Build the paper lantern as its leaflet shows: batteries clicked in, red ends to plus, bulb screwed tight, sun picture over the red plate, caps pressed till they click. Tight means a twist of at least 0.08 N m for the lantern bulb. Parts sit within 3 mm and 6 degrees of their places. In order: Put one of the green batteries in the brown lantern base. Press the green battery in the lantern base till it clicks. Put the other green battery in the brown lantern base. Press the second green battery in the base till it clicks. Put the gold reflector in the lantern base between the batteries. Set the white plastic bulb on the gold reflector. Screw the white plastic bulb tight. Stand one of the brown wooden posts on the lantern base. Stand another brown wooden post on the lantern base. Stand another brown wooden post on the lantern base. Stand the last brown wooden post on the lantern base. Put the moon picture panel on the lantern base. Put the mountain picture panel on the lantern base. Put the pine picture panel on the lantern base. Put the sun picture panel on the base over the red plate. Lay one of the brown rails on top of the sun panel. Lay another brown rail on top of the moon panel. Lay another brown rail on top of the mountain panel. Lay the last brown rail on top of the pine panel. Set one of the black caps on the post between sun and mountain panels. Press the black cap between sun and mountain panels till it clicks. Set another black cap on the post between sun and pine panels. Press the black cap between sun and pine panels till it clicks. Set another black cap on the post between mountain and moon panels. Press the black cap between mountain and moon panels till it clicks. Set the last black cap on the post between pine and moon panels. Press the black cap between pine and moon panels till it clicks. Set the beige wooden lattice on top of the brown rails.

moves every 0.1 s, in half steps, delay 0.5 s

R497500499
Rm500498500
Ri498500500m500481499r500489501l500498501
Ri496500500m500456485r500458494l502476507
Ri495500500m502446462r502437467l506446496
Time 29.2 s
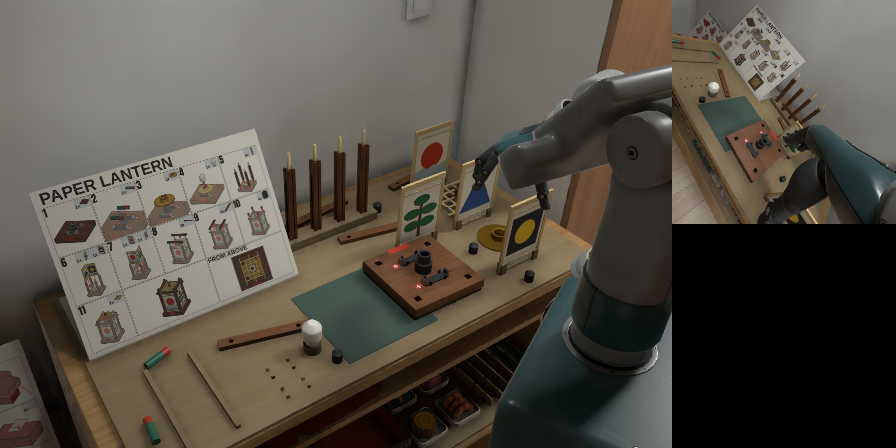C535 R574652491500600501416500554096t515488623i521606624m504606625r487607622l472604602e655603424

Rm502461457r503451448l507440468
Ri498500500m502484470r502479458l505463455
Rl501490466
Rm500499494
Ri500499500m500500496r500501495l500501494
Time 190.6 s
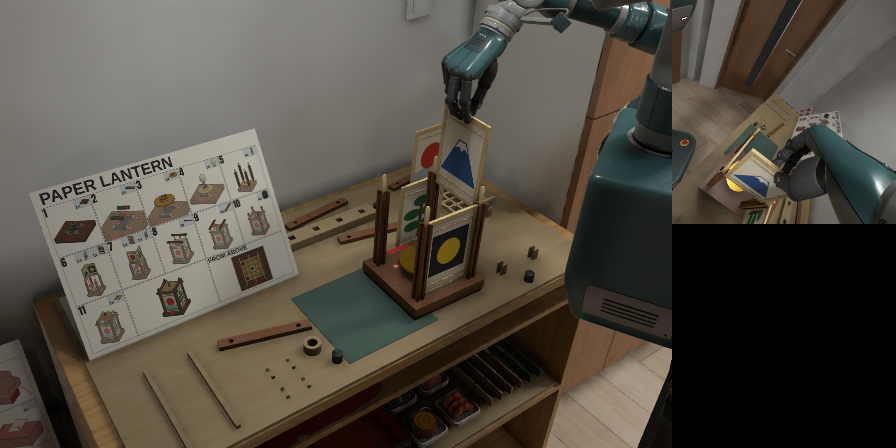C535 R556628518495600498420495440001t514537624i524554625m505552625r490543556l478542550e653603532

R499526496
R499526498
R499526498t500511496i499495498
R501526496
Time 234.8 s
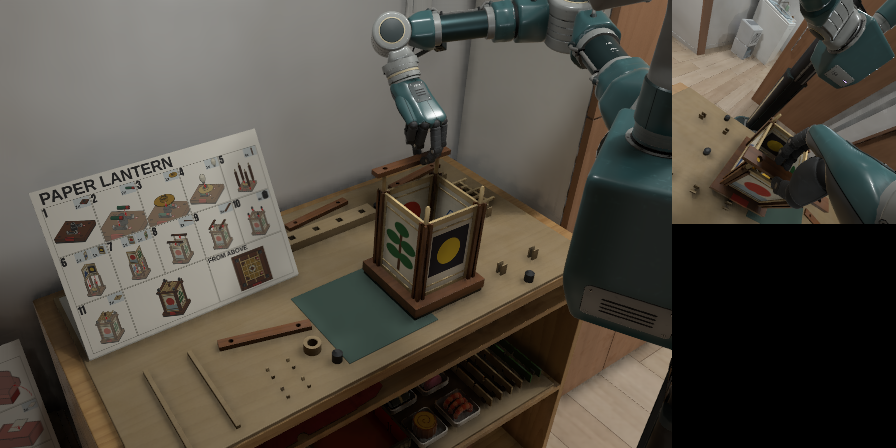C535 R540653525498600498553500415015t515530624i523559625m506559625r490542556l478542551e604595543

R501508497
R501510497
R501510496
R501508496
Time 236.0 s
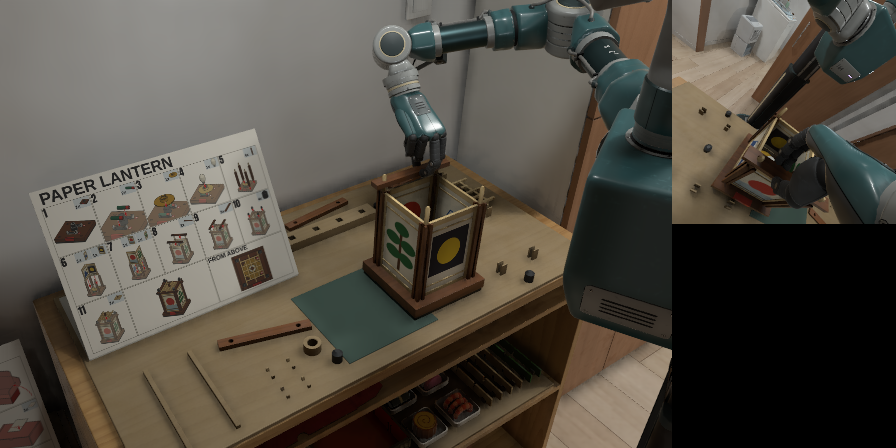C535 R540659525497600498552500415015t515530624i523559625m506559625r490542556l478542551e604598543

R499504498
hold
hold
R501500497
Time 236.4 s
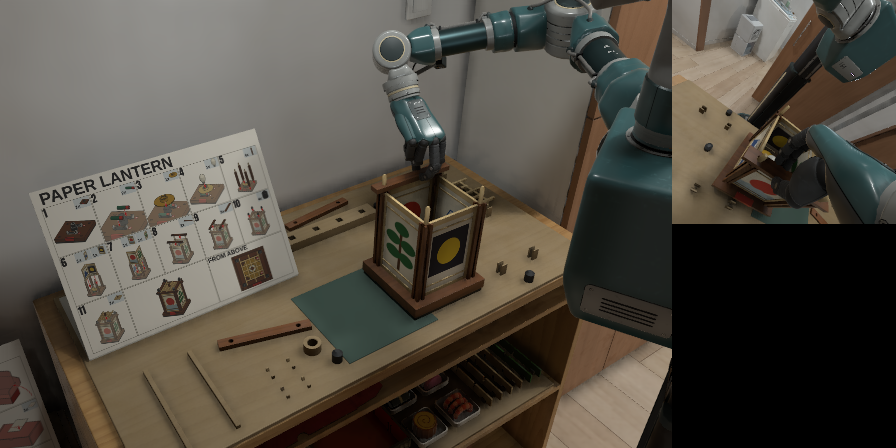C535 R540661525497600498552500415015t515530624i523559625m506559625r490542556l478542551e604598543

hold
hold
R501500497t501521493i499490497m500489495r499501500
hold
hold
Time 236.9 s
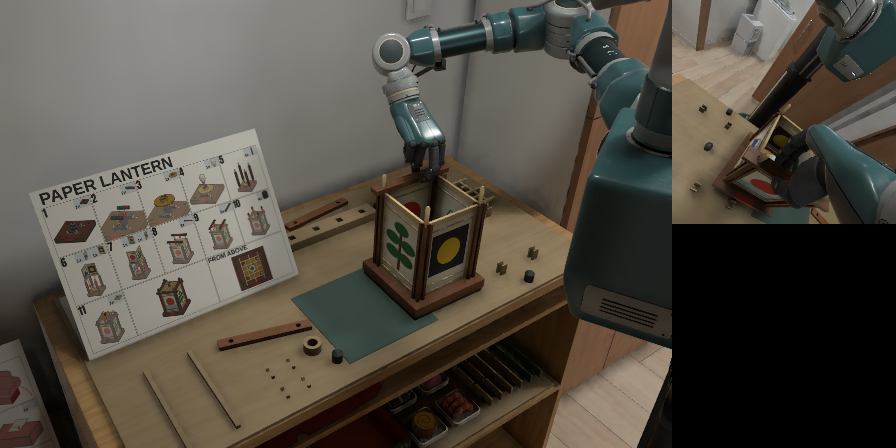C535 R540662525497600498552500415015t515530624i523559625m506559625r490542556l478542551e603598543

Rt500512496i499495498m499494497
Rt500501500i499500500m499499500
Rt500499500i500501500m500501500
Rt500499500i500502500m500502500
R501500497t500499500i500502500m500502500
Rt500498500i500503500m500503500
Rt500493500i500510500m500509500r501498503l500499501
Rt500494500m500509500r500499503l501498505
Rt500498500r500498506l501499504
Rr500500504l500499503
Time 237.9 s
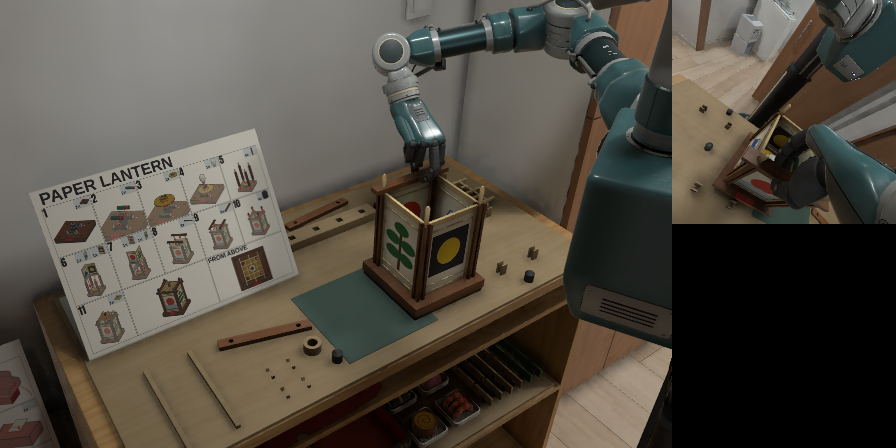C535 R540662525497600498552500415019t515527624i524561625m507561625r489543556l478542551e603598543

R501486497r500500502l501498503
R501462496r500500502l501498503
R484444482501502502500r500500502
R452444457502504499500r500500502
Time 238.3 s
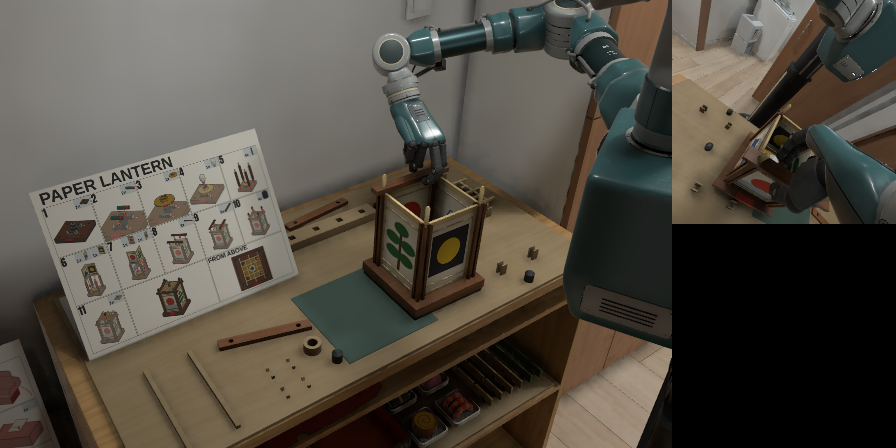C535 R540662525497600498552500415034t515521624i524571625m507571625r490541560l478540554e603598543

R423454435501506497500r500500502l500501501e425472483
R407466424502506499500e408474476
R404474421502506499500l500501501e406484471
R405484418500508500500r500499501e401490464
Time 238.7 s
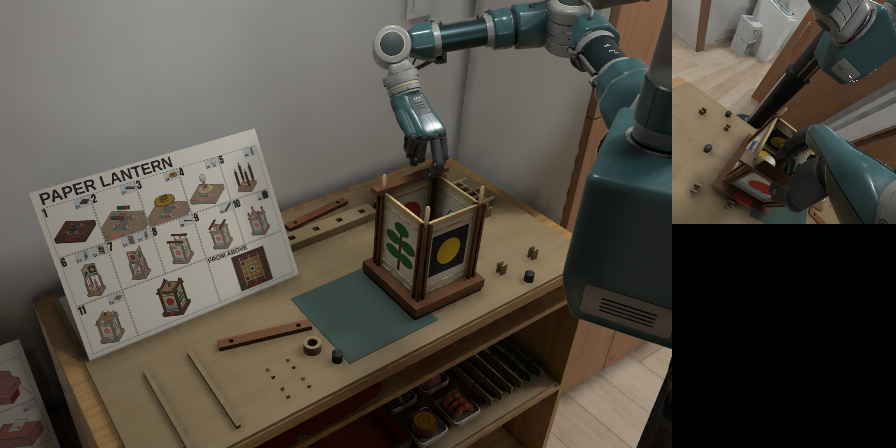C535 R540657525497600498552500415034t515522624i524571625m507571625r490541563l479538558e604597543

R403494419500508500500e405492456
R403502419500506500500e402500448
R406518420502508499500e407512445
R411542424503508501500e411528443
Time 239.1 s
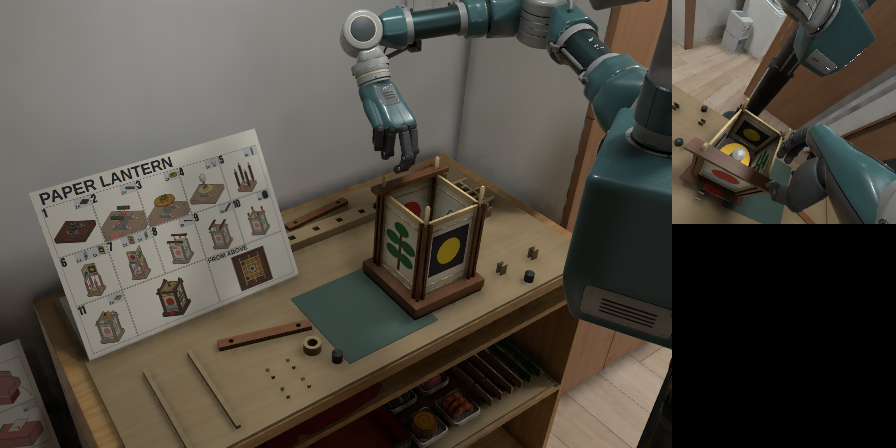C535 R520647509498600500548501412034t515523624i524571625m507571625r490541565l479539559e584591538

R423570435501508502500e423540446
R440594448500508500500
R455610460500508500500
R462620468501508502500e459570461
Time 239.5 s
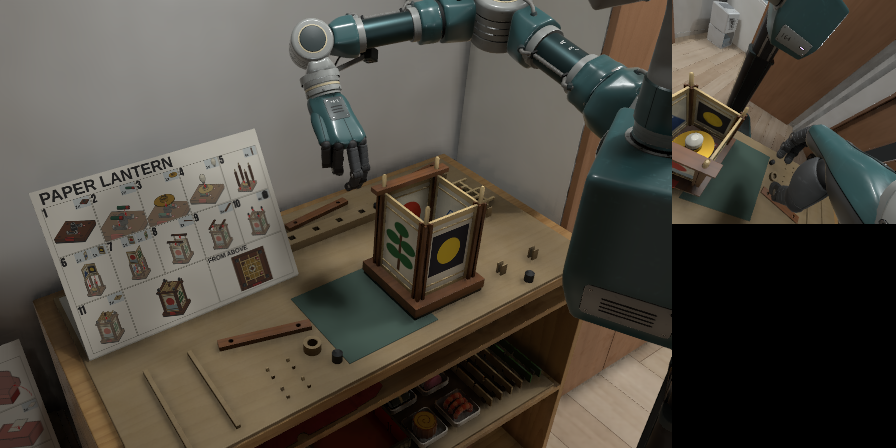C535 R501647494499600500544500410034t515523624i524571625m507571625r490540566l479539559e568590530

R465620472501506502500
R467620471503506501500e464592449
R470614472503506501500e468590443
R475602477501506502500e471576440
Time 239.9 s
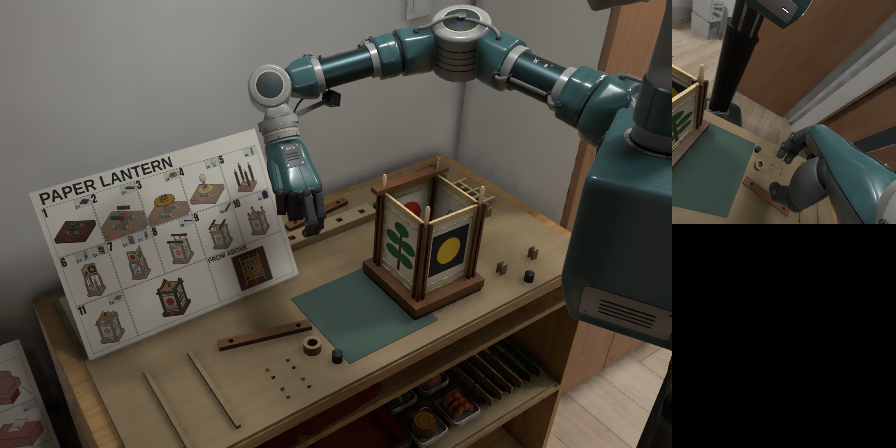C535 R485663482500600501539500408034t515523624i524571625m507571625r490540566l479539559e551598518

R482582483501504502500e478560442
R492562490e485544455
R499538496
R502516499
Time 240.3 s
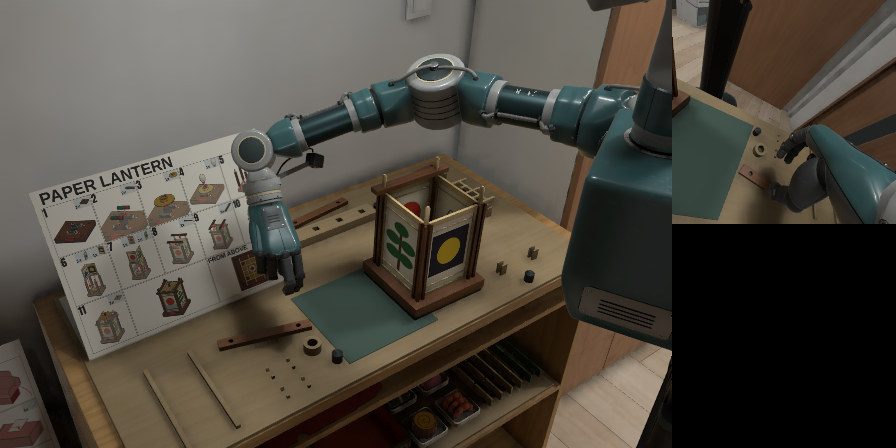C535 R477689476500600501534501406034t515523624i524571625m507571625r490540566l479539559e542615509

hold
hold
R501512497502502499500
R499526498
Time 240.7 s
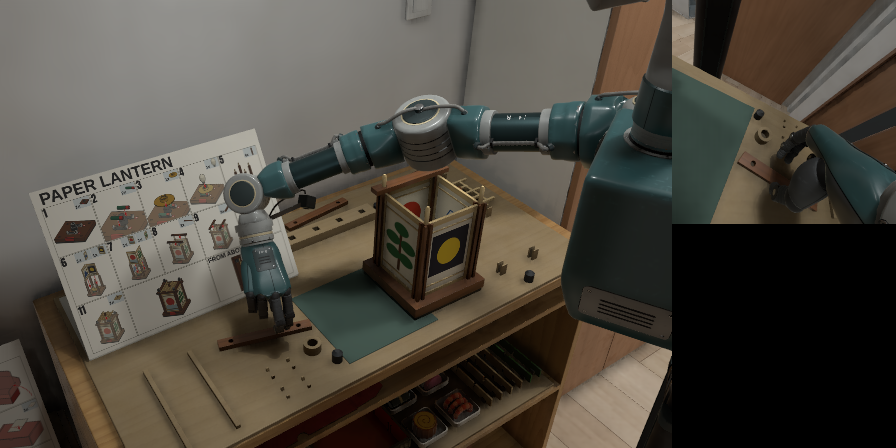C535 R474706473500600501532501405034t515523624i524571625m507571625r490540566l479539559e538628497

R501528496
R503520495
R503510497
hold
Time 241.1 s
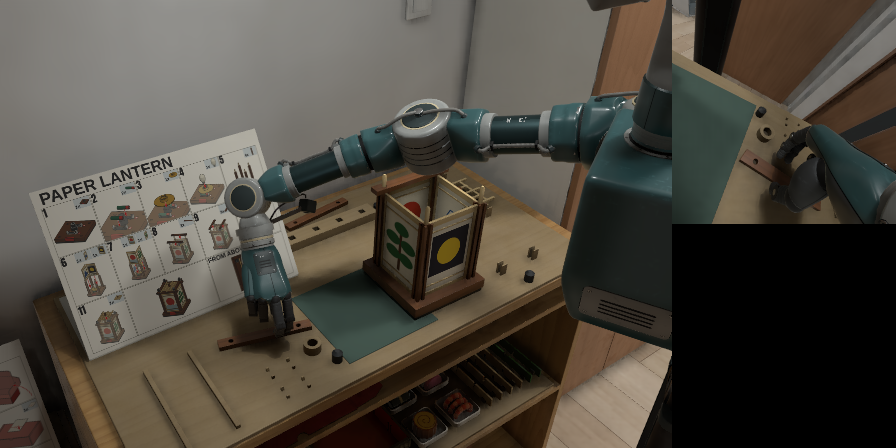C535 R474707473500600501532501405034t515523624i524571625m507571625r490540566l479539559e537629496

hold
Rt500502500i500497500m500498500
Rt500504500i500495500m500495500
Rt500504500
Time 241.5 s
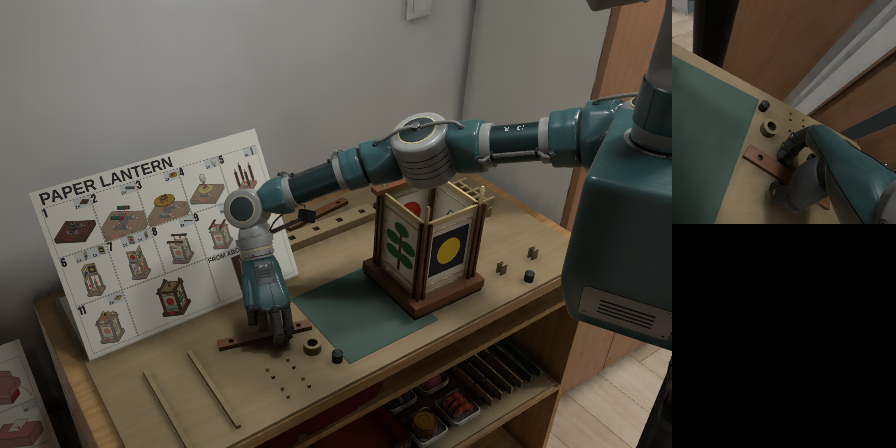C535 R473712473500600502531502405034t515523624i524571625m507571625r490540566l479539559e537633492

R502500499t500504500i500494500m500495500
Rt500504500i500494500m500495500
Ri500494500m500495500
Rt500503500i500494500m500495500
Rt500501500i499493500m499500500
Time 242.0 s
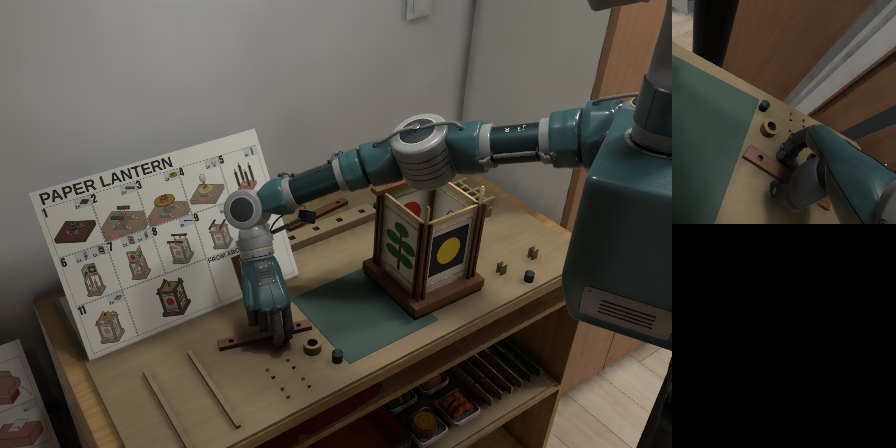C535 R474712473500600502531502405028t515525624i524569626m507568625r490540566l479539559e537633492

Rt500499500i499493499m500501500
Rt500505499i499496499m500497499
Rt501515496i499494497m500492497r500500498l500500498
Rt502523493i498491496m499489496r500500497l501500497
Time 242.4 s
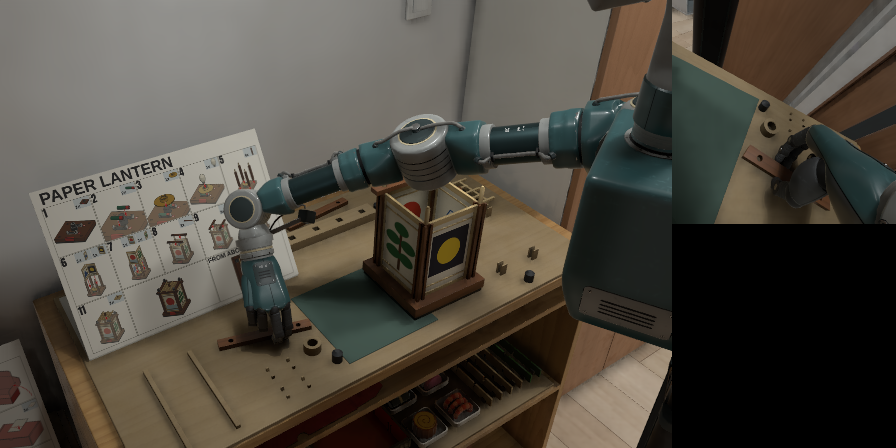C535 R473712473500600502531502405019t515529624i524563626m507562625r490540566l479539559e536633491

R504496499t503524492i498489496m499490496r500500497
R506474498i498488496m499489496r500500497l501501497
R511446501r500500497
R528418508501496502500m500489495r500500497l500500498
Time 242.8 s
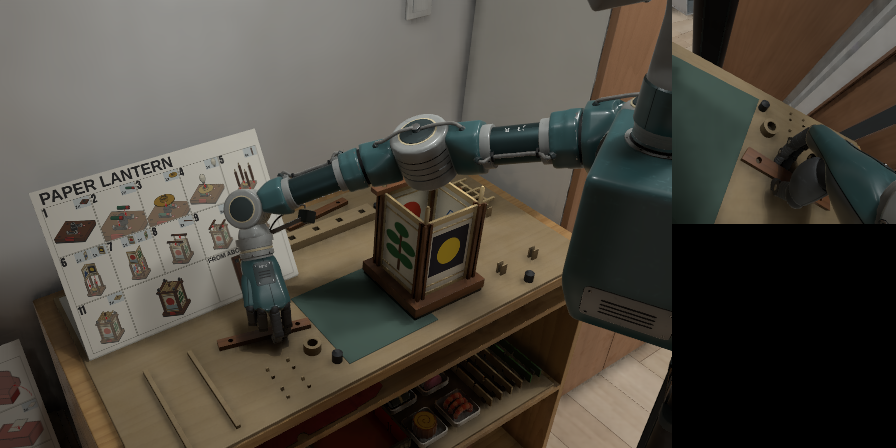C535 R473712473500600502531502405017t515528624i524560626m506561625r490540566l479539559e536633491

R546402512498494501500r500500497l500500498
R554394516498492501500e541430579
R554392516500492500500r500501497l500501498e543430566
R556392515499492498500e542436556
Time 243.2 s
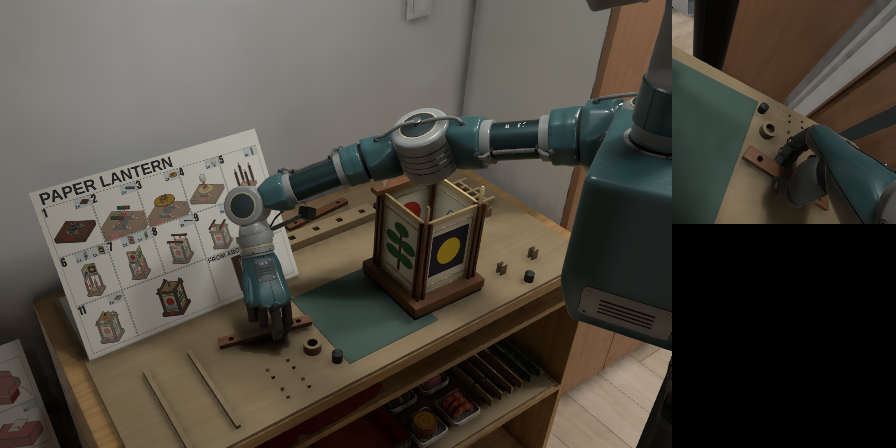C535 R474709473500600502531502405015t515530624i524560626m506560625r490540562l479540555e537632494

R560396516499492498500e551440552
R572406520499492498500r500501499l500501499e558448552
R582414525499494498500e568450553
R592430528499492498500e577464552
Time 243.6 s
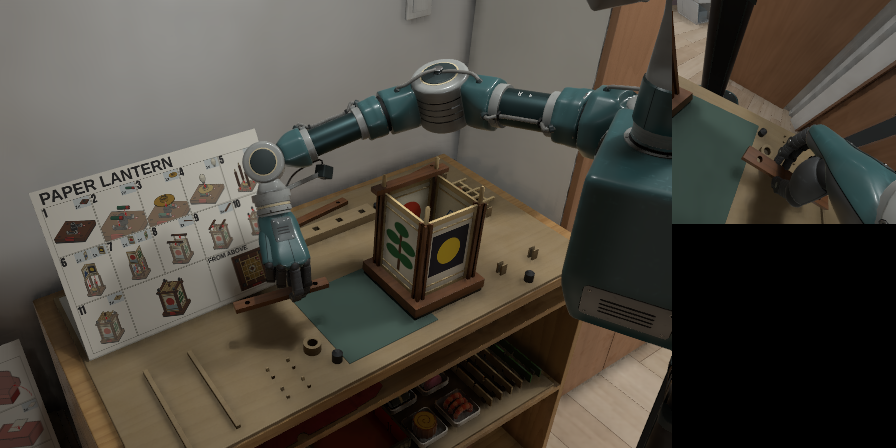C535 R483688476499600502535502407015t515530624i524559626m507560625r490540559l479540553e545618512

R599438530499492498500i498489496r499501499e584470550
R603446531499492498500e589476546
R608452531499492498500e594480540
R608458533499492498500e598484534
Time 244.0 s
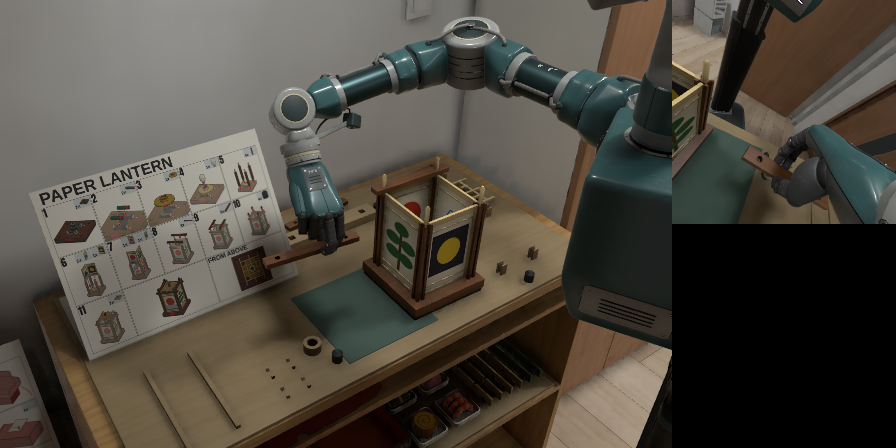C535 R497667480499600502541502409015t515530624i524559626m507560625r490541557l478541551e557604524

R609462535499492498500
R608472533499494498500
R608484533499494496500
R596496529499494496500
